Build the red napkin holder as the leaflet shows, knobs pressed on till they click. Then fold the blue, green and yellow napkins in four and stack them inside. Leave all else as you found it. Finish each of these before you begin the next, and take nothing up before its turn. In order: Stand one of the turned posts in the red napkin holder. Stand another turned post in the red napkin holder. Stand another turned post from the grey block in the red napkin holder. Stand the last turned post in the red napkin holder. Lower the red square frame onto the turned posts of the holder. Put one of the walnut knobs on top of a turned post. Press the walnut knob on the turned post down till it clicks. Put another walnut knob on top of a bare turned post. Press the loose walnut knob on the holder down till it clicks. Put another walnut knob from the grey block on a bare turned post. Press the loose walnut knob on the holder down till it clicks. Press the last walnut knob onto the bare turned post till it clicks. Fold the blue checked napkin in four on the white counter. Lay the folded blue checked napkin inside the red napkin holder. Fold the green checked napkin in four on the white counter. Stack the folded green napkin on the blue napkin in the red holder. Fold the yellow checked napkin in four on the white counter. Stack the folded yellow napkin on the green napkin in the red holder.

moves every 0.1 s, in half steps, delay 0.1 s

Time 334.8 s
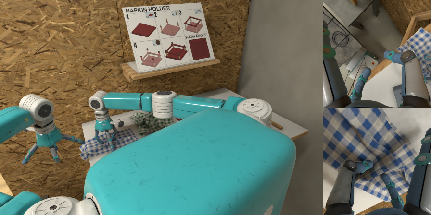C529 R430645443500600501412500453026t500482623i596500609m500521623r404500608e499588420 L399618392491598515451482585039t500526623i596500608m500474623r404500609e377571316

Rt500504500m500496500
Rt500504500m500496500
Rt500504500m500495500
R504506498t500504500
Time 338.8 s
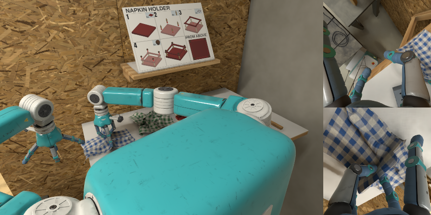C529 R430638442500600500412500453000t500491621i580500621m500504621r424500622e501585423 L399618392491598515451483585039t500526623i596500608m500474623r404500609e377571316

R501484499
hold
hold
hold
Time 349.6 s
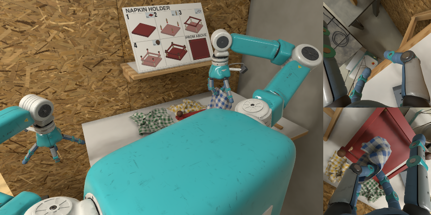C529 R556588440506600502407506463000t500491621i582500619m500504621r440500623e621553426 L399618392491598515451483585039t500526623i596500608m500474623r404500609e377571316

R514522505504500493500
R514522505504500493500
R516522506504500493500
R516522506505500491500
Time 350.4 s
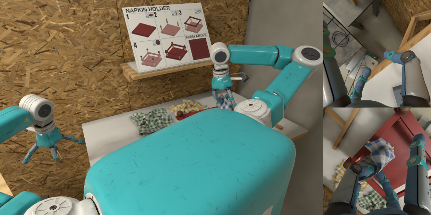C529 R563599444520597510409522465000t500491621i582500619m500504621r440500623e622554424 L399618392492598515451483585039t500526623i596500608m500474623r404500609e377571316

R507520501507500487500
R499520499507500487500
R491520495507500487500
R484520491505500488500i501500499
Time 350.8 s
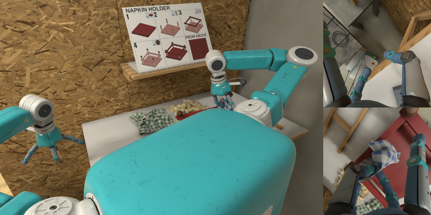C529 R563604444530594514412534466000t500491621i582500619m500503621r440500623e620555428 L399618392491598515451482585039t500526623i596500608m500474623r404500609e377571316

R481518491505500491500
R481518491505500491500e463506534
R480518490505500488500i504500497e459506538
R480518490505500488500
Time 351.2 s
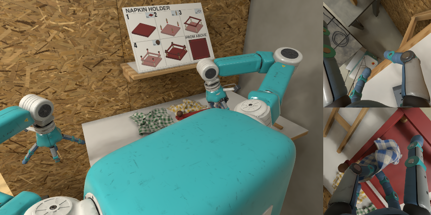C529 R559609442539590518416543468000t500491621i580500621m500503621r440500623e610558438 L399618392491598515451482585039t500526623i596500608m500474623r404500609e377571316

R480520490504500490500
R481518491505500491500
R483516492505500491500
R486512492504500493500m500461448e463504520
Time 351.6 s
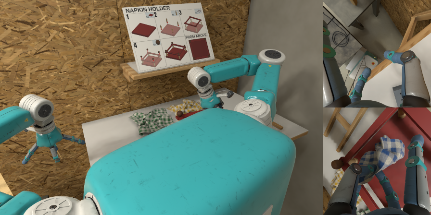C529 R554613441545586522419550469000t500491621i580500620m500503621r440500623e601561445 L399618392491598515451483585039t500526623i596500608m500474623r404500609e377571316

R490508493501500496500e474496511
R494504495500500497500e483494506
R498500496501500499500
R501498499
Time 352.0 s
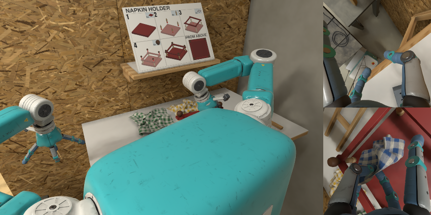C529 R553615440548585522420553470000t500491621i580500620m500503621r440500623e597560447 L399618392491598515451482585039t500526623i596500608m500474623r404500609e377571316

hold
hold
hold
hold
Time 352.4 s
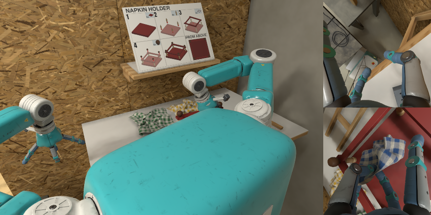C529 R553615440548585523420553470000t500491621i581500620m500503621r440500623e597560447 L399618392491598515451483585039t500526623i596500608m500474623r404500609e377571316

hold
R497498497
R496500496e493494502
R491500495e489490503
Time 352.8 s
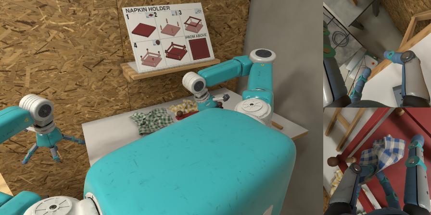C529 R552615440548585523420553470000t500491621i581500620m500503621r440500623e596560447 L399618392491598515451483585039t500526623i596500608m500474623r404500609e377571316

R486500492499500501500e482492505
R481502491e479492508
R480504490499500501500e478494509
R478504491500500503500e476494508
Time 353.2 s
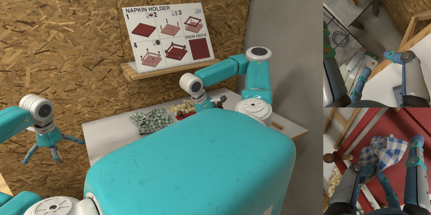C529 R549616438547585522420552470000t500491621i581500620m500503621r440500623e593558448 L399618392491598515451482585039t500526623i596500608m500474623r404500609e377571316

R478504491499500504500e476494505
R480504490499500504500e479494505
R481506491497500506500e485502505
R486510492495500509500
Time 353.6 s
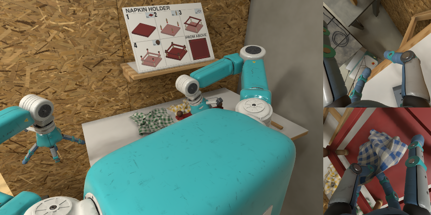C529 R544617436544587522419549469000t500491621i581500620m500503621r440500623e587557450 L399618392491598515451483585039t500526623i596500608m500474623r404500609e377571316

R487514493493500513500
R491514495493500513500
R496512496495500512500
R497510497498500509500
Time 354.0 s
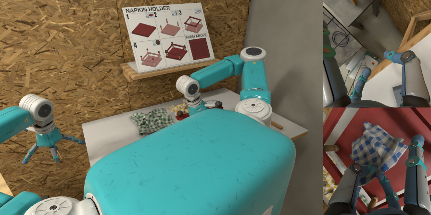C529 R541621435536592517414540467000t500491621i581500620m500503621r440500623e589559449 L399618392492598515451483585039t500526623i596500608m500474623r404500609e377571316

R497506497497500506500
hold
hold
hold
R501500499500500503500
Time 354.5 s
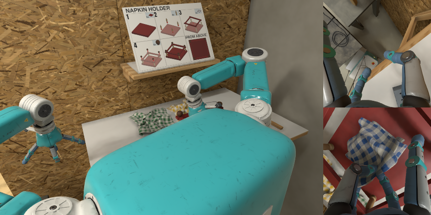C529 R540622435534593516413537466000t500491621i581500620m500503621r440500623e590559449 L399618392491598515451483585039t500526623i596500608m500474623r404500609e377571316

R501502499499500504500
R501506499496500507500
R501510499496500510500
R501514499495500512500
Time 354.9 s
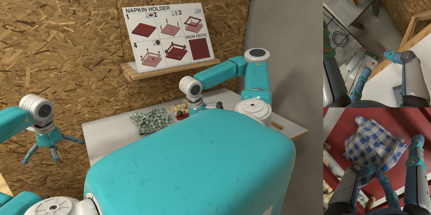C529 R540624435529595514412532466000t500491621i581500620m500503621r440500623e593560448 L399618392492598515451483585039t500526623i596500608m500474623r404500609e377571316

R501516499493500513500
R501516499493500513500
R504516498495500512500
R504516498496500510500
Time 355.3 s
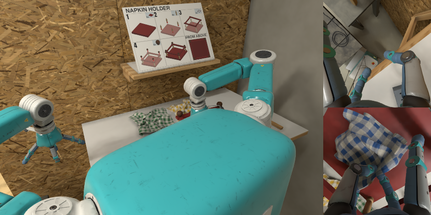C529 R540628435521597510409523464000t500491621i581500620m500503621r440500623e598561447 L399618392492598515451483585039t500526623i596500608m500474623r404500609e377571316

R501514499496500507500
R501508499497500506500
R501504499
R501502499
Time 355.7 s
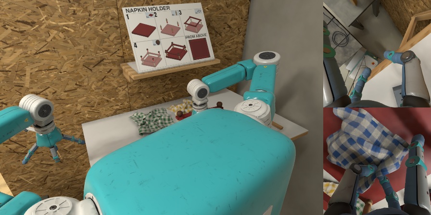C529 R541631435516598508408518464000t500491621i581500620m500503621r440500623e602562445 L399618392492598515451483585039t500526623i596500608m500474623r404500609e377571316

hold
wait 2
Rt500508493m500479482
Rt500486502m500511501
hold
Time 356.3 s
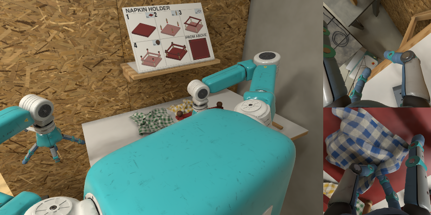C529 R541631435516598508408518464000t500489620i581500620m500502620r440500623e601562445 L399618392492598515451483585039t500526623i596500608m500474623r404500609e377571316

Rm500513503
Rm500514504
Rm500509502
hold
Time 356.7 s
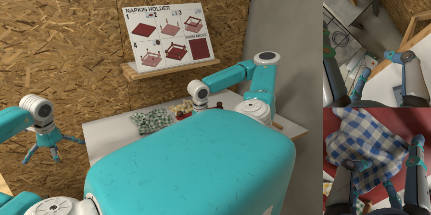C529 R541631435516598508408518464025t500477623i581500620m500516623r440500623e601562445 L399618392491598515451483585039t500526623i596500608m500474623r404500609e377571316

hold
hold
hold
R500494500497500503500
R499490499496500507500
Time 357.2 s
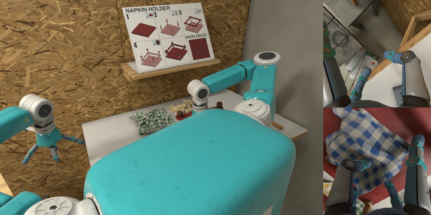C529 R541631435515599507408517464030t500477623i581500620m500520623r440500623e602562445 L399619392492598515451483585039t500526623i596500608m500474623r404500609e377571316

R499486499495500512500
R498482496493500513500
R497478497492502514500
R494474497492500514500
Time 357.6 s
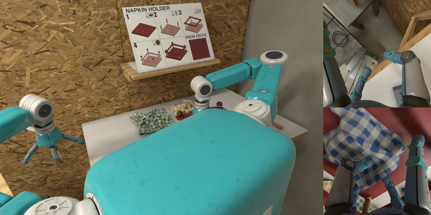C529 R540628435506600502407506464030t500477623i581500620m500520623r440500623e607560441 L399618392492598515451483585039t500526623i596500608m500474623r404500609e377571316

R494470497495500512500
R496466496498500509500
R496464496
R494460497
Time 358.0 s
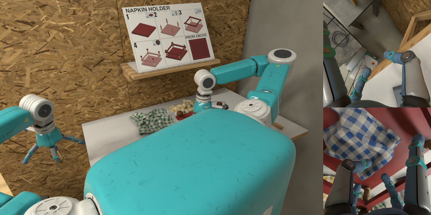C529 R538621434499600500407499463030t500477623i581500620m500520623r440500623e611558438 L399618392491598515451483585039t500526623i596500608m500474623r404500609e377571316

R491458498
R486456498500498500500
R479452499500496500500
R473450500500494500500
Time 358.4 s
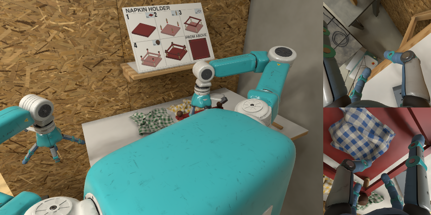C529 R535612434499600500408499462030t500477623i581500620m500520623r440500623e608556439 L399618392491598515451483585039t500526623i596500608m500474623r404500609e377571316

R470450500500492500500
R472452498500494500500e468484514
R479462499500496500500e475486510
R487476499500496500500e485490505
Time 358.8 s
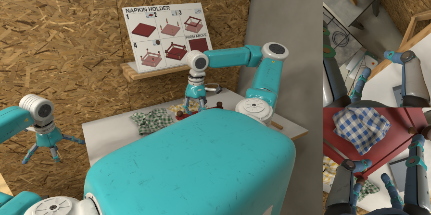C529 R529603434499600500409499458030t500477623i581500620m500520623r440500623e603554442 L399618392491598515451482585039t500526623i596500608m500474623r404500609e377571316

R494488500500498500500
hold
R501498499
hold
R504498498
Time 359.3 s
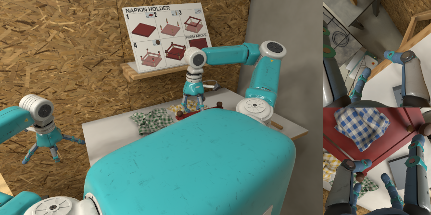C529 R528601434499600500410499457030t500477623i581500620m500520623r440500623e600552442 L399618392492598515451483585039t500526623i596500608m500474623r404500609e377571316

R511498500500498500500
R523500502
R541504505500494503500
R558506508499492504500
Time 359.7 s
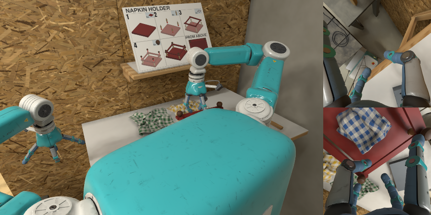C529 R532601435499600499410499456030t500477623i581500620m500520623r440500623e603553441 L399619392492598515451483585039t500526623i596500608m500474623r404500609e377571316

R575506510497490506500
R585506511497490506500
R590508512499490504500
R587508512499488504500
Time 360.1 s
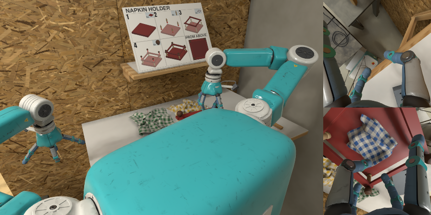C529 R551604437495600498414495448030t500477623i581500620m500520623r440500623e624554423 L399618392492598515451483585039t500526623i596500608m500474623r404500609e377571316

R578506510499488504500
R567506510499492504500
R547504508500494503500
R530502503e513508474
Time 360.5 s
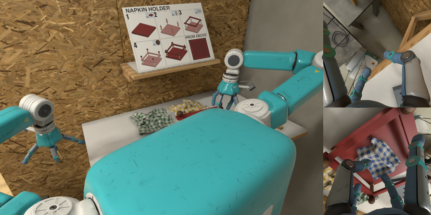C529 R564605439492600496418492443030t500477623i581500620m500520623r440500623e632555409 L399618392492598515451483585039t500526623i596500608m500474623r404500609e377571316

R514498502500498500500
hold
R501498499
R500498497
Rt500501500i515500489r480500496
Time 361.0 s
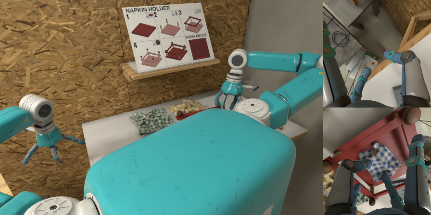C529 R567606440492600496419491442030t500477623i581500620m500520623r440500623e634556405 L399618392491598515451483585039t500526623i596500608m500474623r404500609e377571316

R500498500500496500500t500504499m500495498r464500486
R501498499500492500500t500502500i513500490m500501500r469500487
R501498499501486499500i506500495r482500490
R503498500501480499500i503500497r492500494
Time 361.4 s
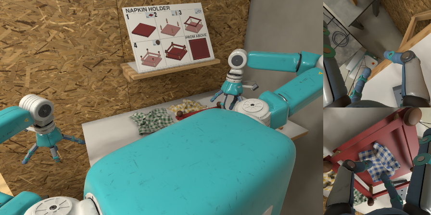C529 R567606440493600496421492439025t500479623i594500611m500518622r410500613e634556406 L399618392491598515451483585039t500526623i596500608m500474623r404500609e377571316

R503500500501474499500
R503500500503470497500
R504500498504468498500i503500497r499500499
R504500498503468500500i503500497
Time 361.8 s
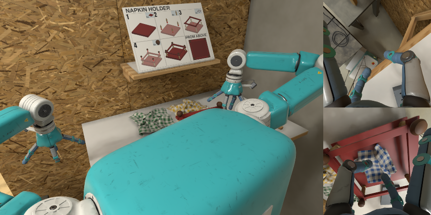C529 R568606440495600497438494422028t500479623i594500611m500521623r404500609e634556406 L399618392491598515451483585039t500526623i596500608m500474623r404500609e377571316

R504500498501468499500
R504500501503468497500
R504500501504468498500
R504500498503468500500
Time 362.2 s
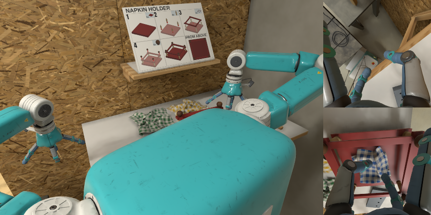C529 R569607440497600498458497409028t500479623i594500611m500521623r404500609e634556407 L399618392492598515451483585039t500526623i596500608m500474623r404500609e377571316

R504500498501468499500
R503500500503468497500
R503502500504468498500
R503502500503468500500
